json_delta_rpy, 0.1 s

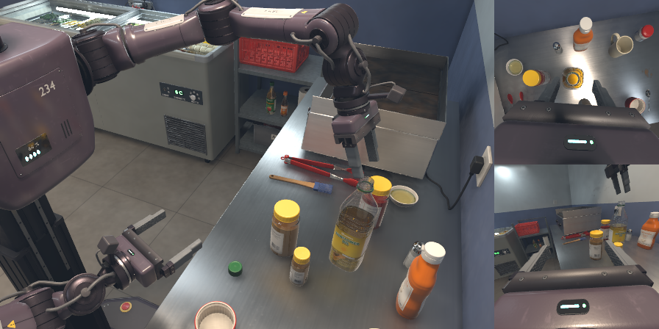R 384 36 1109, 33 94 0, 94 -33 0, 110. L 708 277 1218, 39 -11 -91, -27 -96 0, 64. Camera 725 -379 1693, -32 72 -62, 91 41 1

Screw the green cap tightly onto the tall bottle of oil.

{"right": {"position": {"x": -0.1, "y": -0.3, "z": 0.1}}, "left": {"position": {"x": 2.7, "y": 1.4, "z": -9.0}}}
